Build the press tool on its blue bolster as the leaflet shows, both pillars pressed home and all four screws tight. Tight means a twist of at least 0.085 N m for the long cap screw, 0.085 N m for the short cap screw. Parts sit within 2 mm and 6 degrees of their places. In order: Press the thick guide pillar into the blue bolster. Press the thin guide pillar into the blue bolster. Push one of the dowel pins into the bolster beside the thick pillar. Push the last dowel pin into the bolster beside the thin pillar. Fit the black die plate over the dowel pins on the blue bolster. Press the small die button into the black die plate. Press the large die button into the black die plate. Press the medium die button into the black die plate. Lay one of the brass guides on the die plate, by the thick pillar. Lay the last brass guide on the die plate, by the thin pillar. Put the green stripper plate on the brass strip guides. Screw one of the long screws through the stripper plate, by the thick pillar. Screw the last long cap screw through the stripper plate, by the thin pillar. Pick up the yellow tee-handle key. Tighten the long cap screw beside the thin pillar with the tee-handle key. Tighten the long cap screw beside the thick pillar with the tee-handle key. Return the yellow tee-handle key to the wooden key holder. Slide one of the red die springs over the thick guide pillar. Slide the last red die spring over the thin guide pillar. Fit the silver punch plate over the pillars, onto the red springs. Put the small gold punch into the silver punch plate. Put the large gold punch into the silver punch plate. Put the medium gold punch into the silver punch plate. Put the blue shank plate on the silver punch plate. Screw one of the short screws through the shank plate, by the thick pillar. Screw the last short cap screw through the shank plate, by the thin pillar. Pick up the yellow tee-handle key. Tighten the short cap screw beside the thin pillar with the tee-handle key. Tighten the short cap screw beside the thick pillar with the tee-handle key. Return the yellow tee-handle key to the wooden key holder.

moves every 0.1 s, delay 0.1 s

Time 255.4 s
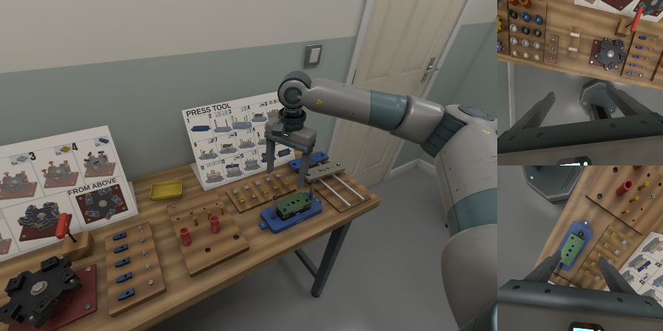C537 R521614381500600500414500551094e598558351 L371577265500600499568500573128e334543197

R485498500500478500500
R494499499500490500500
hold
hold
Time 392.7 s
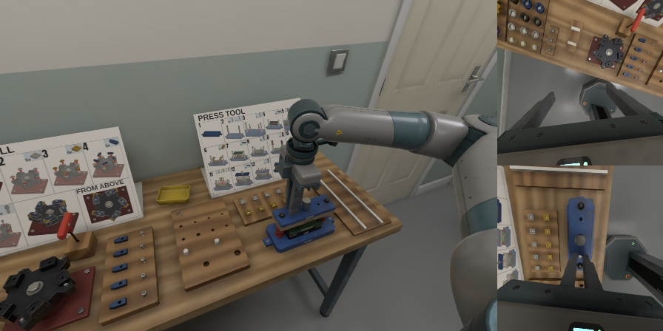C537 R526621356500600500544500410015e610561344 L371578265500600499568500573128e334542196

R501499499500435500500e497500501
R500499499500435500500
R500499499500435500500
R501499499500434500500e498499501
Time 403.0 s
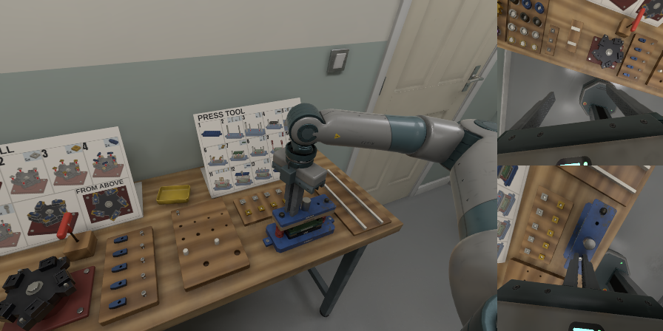C537 R526624356500600499545499411009e609563344 L371578265500600499568501573128e334542196

R499499499501565500500
R499499499501565501500
R499499500501566501500
R499499500501566501500e500499500
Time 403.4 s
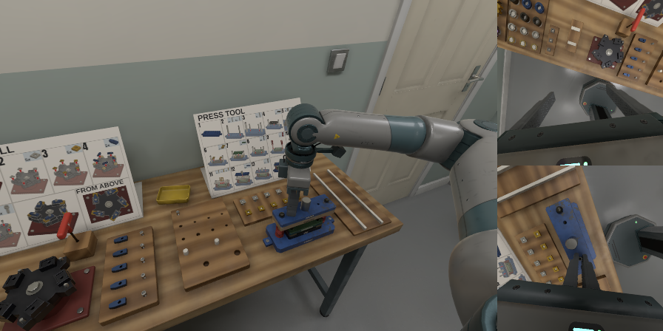C537 R526624356501600500465500406009e609564344 L371578265500600499568501573128e334542196

R499499500500566500500
R500499500501565500500
R500499500501565500500
R500499500501565500500e500500500
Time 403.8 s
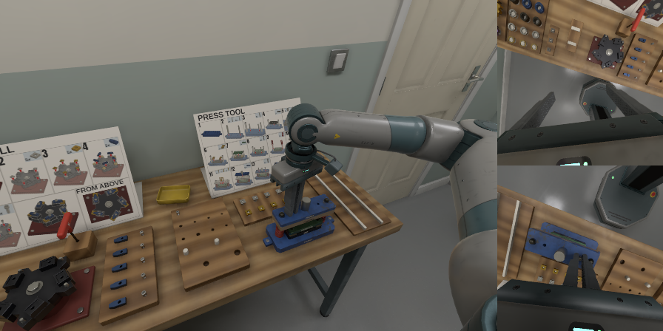C537 R526624356500600500408500462009e609564344 L371578265500600499568500573128e334542196

R500499500501566500500
R500499500501566500500
R500499500501565500500
R500499500500565500500e499499501
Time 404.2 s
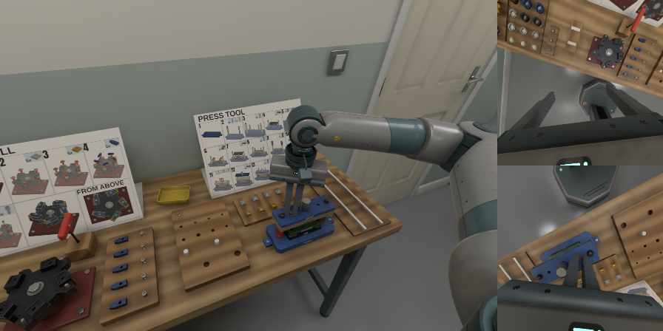C537 R526625356500600500409500542009e610565344 L371578265500600499568500573128e334543196

R500499500500565500500
R501499500500559500500
R501499500500538500500
R501499500500518500510
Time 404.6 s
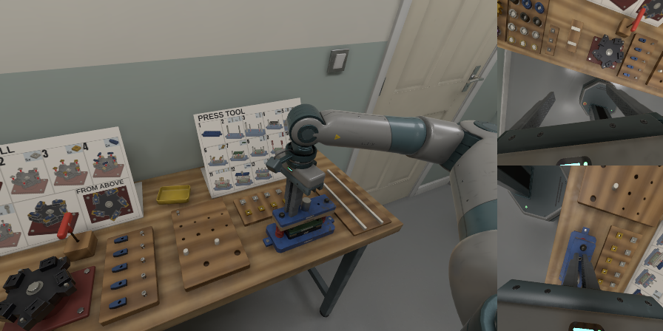C537 R526624356500600500464500593009e610564344 L371578265500600499568500573128e334542196

R501499500500505500506
hold
hold
R500498499500492500500
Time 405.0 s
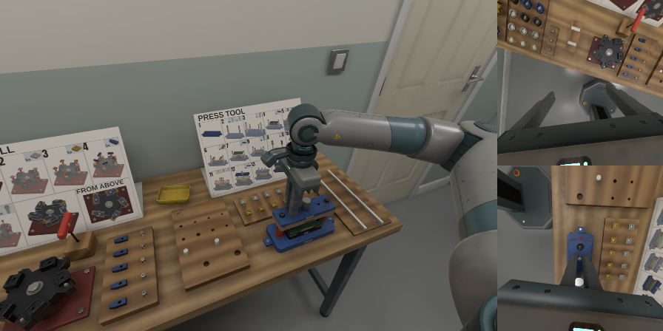C537 R526624356500600500472500596015e610564344 L371578265500600499568500573128e334542196

R500492499500471500500
R500488499501450500500
R501490499501438500500e499495501
R501495499500435500500e499496501
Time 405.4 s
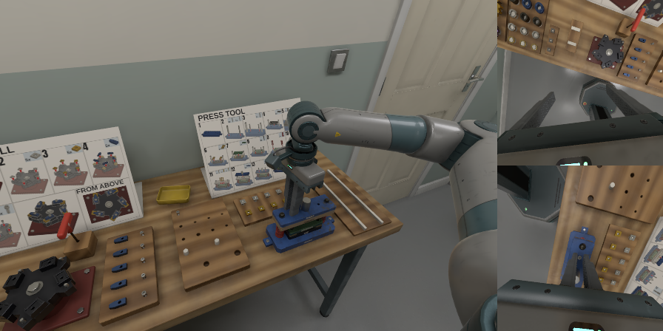C537 R526621356500600500437500577015e609563344 L371578265500600499568500573128e334542196

R501498499500434500500e498496501
R501499499500434500500
R500499499500434500500
R501499499500435500500
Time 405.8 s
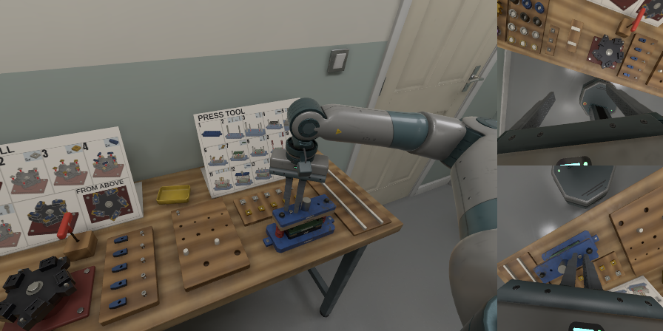C537 R526621356500600500400500506015e609562344 L371578265500600499568500573128e334542196

R501499499500435500500
R501499499500435500500
R501500499500435500500e500499500
R500500499499434500500
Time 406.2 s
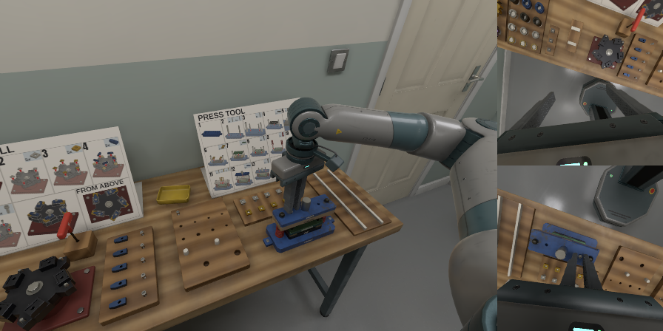C537 R526621356500600500428500431015e609563344 L371578265500600499568500573128e334542196

R500499499499434500500
R500499499500435500500
R501499500500435501500
R501499499500435500500e499499501
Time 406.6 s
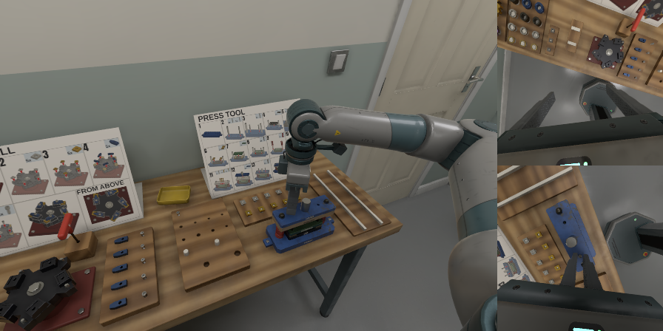C537 R526621356500600500502500400015e609564344 L371579265500600499568500573128e334543196

R501499499500435500500
R501499499500435500500
R501499500500434500500
R501500499500434500500e500500500
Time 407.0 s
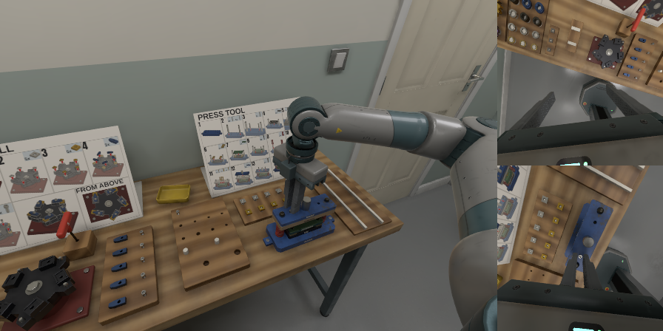C537 R526620356500600500574500433015e609562344 L371577265500600499568500573128e334542197

R501500499500435500500
R500500499500435500500
R500501499500435500500
R500506499500434500500e498500501
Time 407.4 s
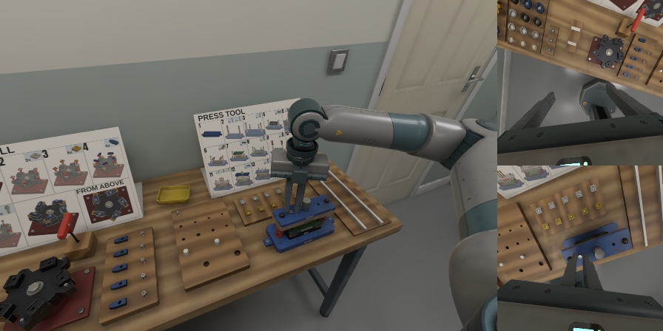C537 R526621356500600500600500509015e609564344 L371578265500600499568500573128e334543196

R501510499500434500500
R501509499500435500500
R501504500500439500500
R501502498500457500500
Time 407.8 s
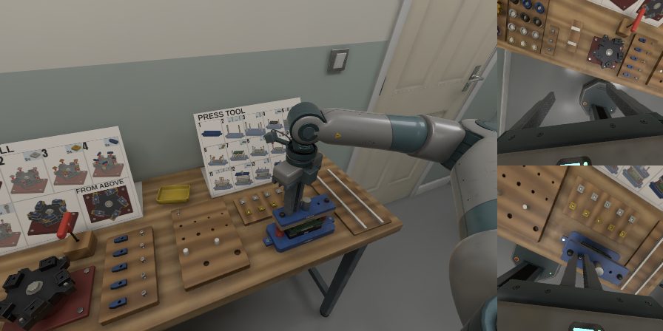C537 R526623357500600501561500579014e610564343 L371577265500600499568500573128e334542196

hold
hold
hold
hold
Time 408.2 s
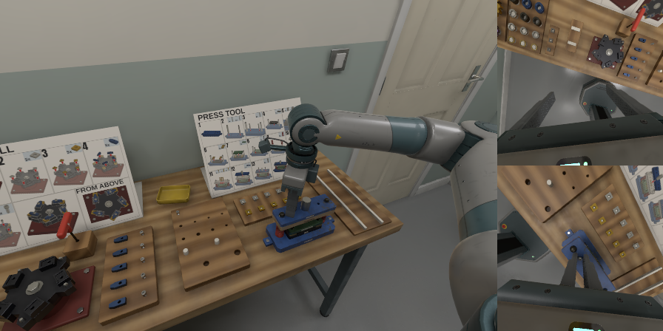C537 R526624356500600500537500593015e610564344 L371577265500600499568500573128e334542196

R500498499500500500486
R500498499500504500500
R500498499500523500500
R500498499500544500500
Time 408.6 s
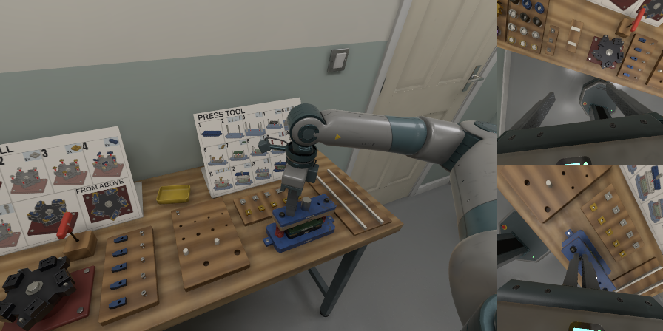C537 R526624356500600500545500589009e610564343 L371577265500600499568501573128e334542196

R500498499500559500500e499497501
R500498499500564500500
R500498499500565500500
R500498499500565500500
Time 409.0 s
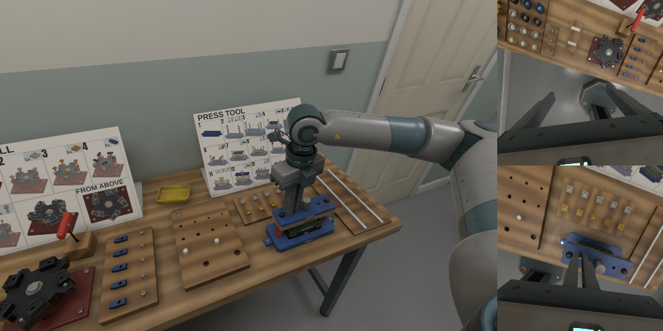C537 R526624356500600500594500533009e609564344 L371578265500600499568501573128e334542196

R500498499500565500500
R500498499500565500500
R500498499500566500500e499497501
R500498499500566500500
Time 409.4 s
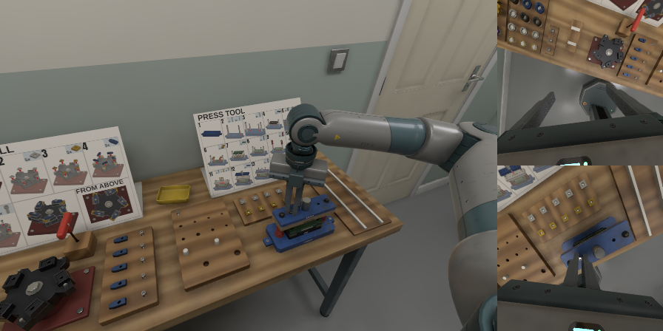C537 R526624356500600500588500453009e609565344 L371578265500600499568501573128e334542196

R500498499500565500500
R500498499501565500500
R500498499501565500500
R500498499501565500500
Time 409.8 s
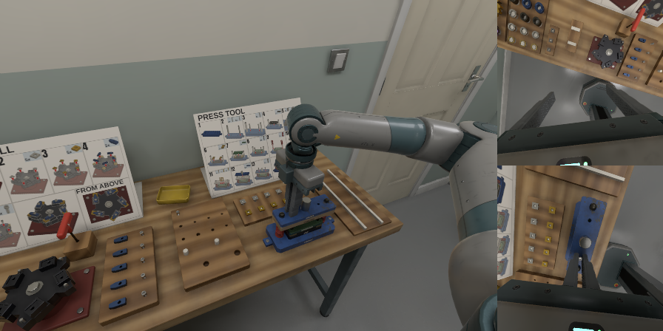C537 R526624356501600500526500403009e609565344 L371578265500600499568501573128e334542196

R499498499500565500500e499499501
R499498499500566500500
R499498500501566500500
R500498500501565500500
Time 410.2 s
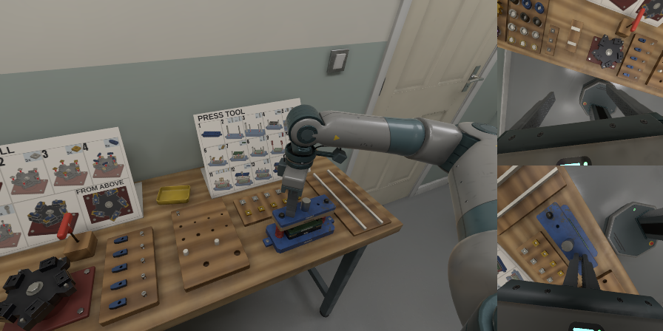C537 R526625356501600499446500416009e609565344 L371578265500600499568501573128e334543196

R500498500501565500500
R500498500501565500500e501500500
R500498500501566500500
R500498500501566500500
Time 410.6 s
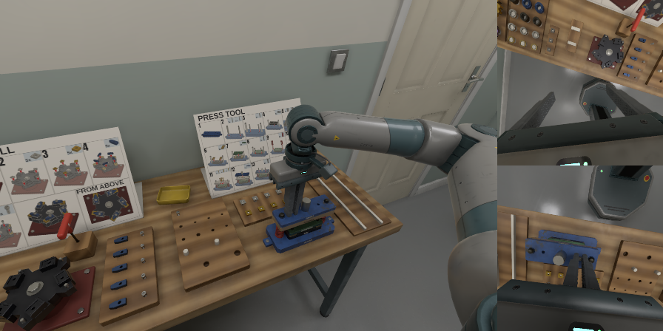C537 R526625356500600499402500481009e609566344 L371578265500600499568500573128e334543196

R500498500501566500500e498499501
R500498500501565500500
R500498500501565500500
R500498500501565500500
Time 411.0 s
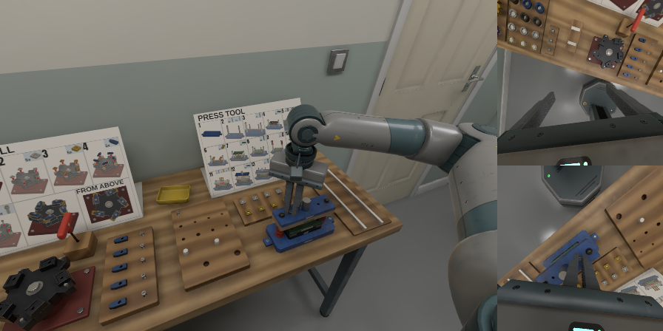C537 R526624356500600500420500560009e609565344 L371578265500600499568501573128e334542196

R500498500501565500500e498500501
R500498500500549500500
R500498500500527500500
hold
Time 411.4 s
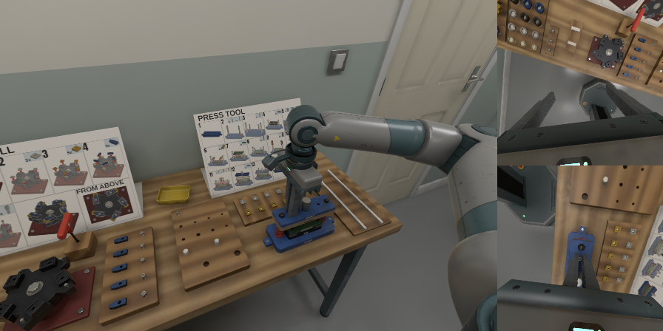C537 R526625356500600500470500595009e609566344 L371578265500600499568500573128e334543196

hold
hold
R501498499500500500510
R501498499500500500506
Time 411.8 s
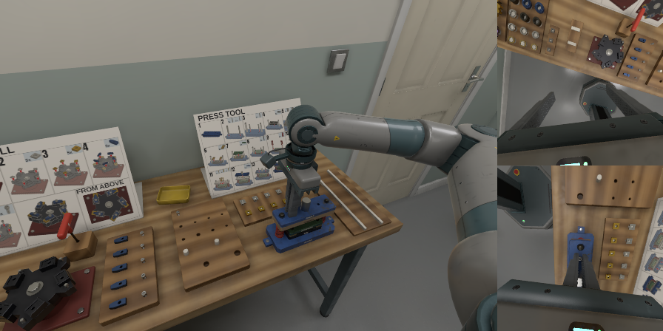C537 R526624356500600500472500596019e609566344 L371578265500600499568500573128e334543196

R501499499
hold
hold
R501493499
R500483499500499500500
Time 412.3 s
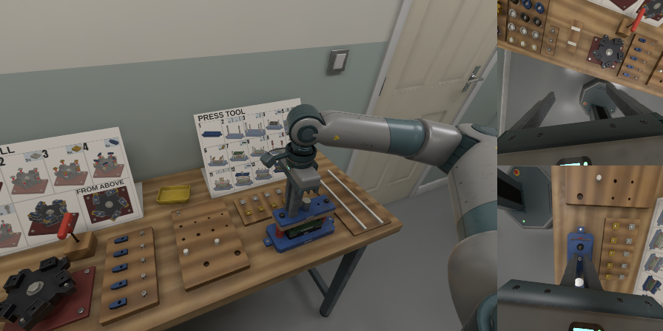C537 R526624356500600500472501596015e609566344 L371578265500600499568500573128e334543196

R489477502501487500500
R474477504500471500500
R460484507500457500500e458494524
R454492509500451500508e455498524
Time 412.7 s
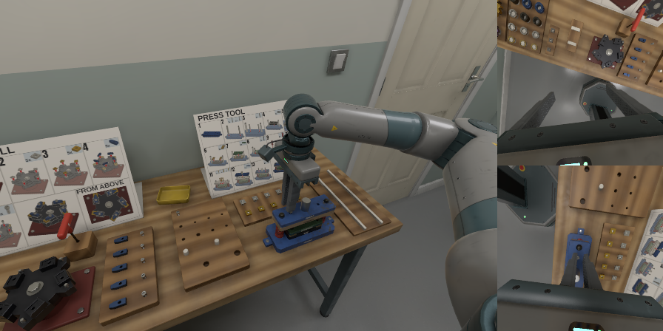C537 R520617358500600500452500588015e601563349 L371578265500600499568501573128e334543196

R452501509500448500500e453502522
R452508508500447500500e451506520
R452511508500447501500e452507517
R452513509500447501500e454508514
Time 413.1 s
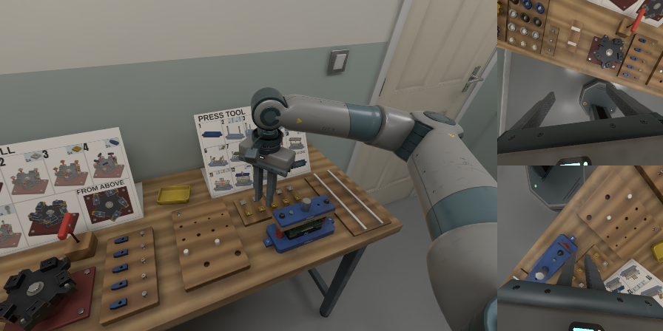C537 R503618361501600499408501540023e584564356 L371578265500600499568501573128e334543196

R451512509501447501500e454507512
R452513508501447501500e453507510
R452513508501447501500e453507508
R452512509500447501500e453506506
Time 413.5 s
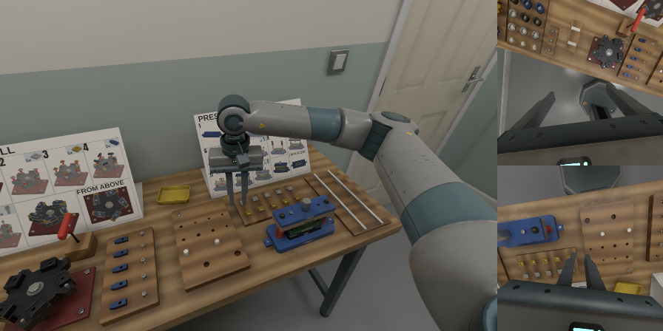C537 R485623364501600500403501475023e566566360 L371578265500600499568501573128e334543196

R452513509500447501500e453505504
R452513509500446501500e453505502
R452512509501446501500e453504500
R452513509501447501500e452503498
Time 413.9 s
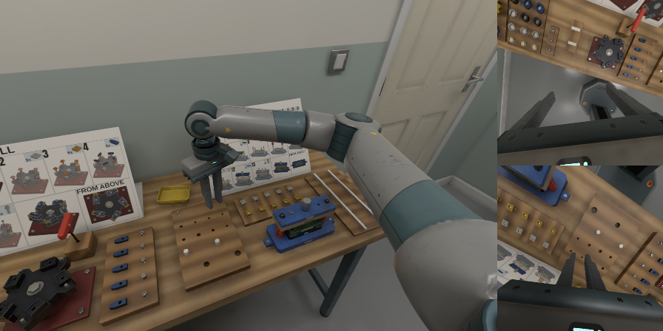C537 R467628368501600499440500420023e549568361 L371578265500600499568500573128e334543196

R452514509500447501500
R453515509500447501500
R458515508501452501500
R465516506501460501500
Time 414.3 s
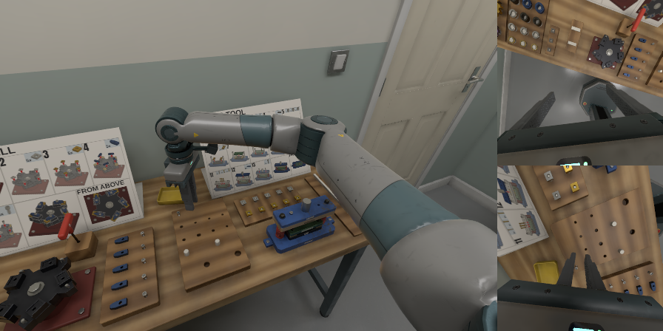C537 R449634371501600499503499400023e531569360 L371579265500600499568500573128e335543196

R476514505501472501500
R486512503500482501500
R494508501500491501500
hold
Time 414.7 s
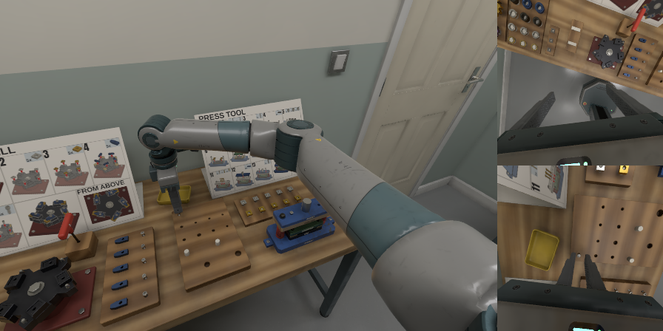C537 R441639373501600499536499407023e524571358 L371579265500600499568500573128e335543196

hold
hold
hold
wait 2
R502498500
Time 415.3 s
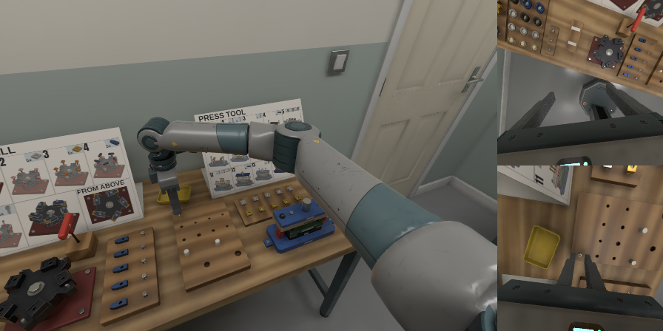C537 R440640373500600500537500407023e524571358 L371579265500600499568500573128e335543196

hold
hold
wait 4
R501505500501500500500
R501510500
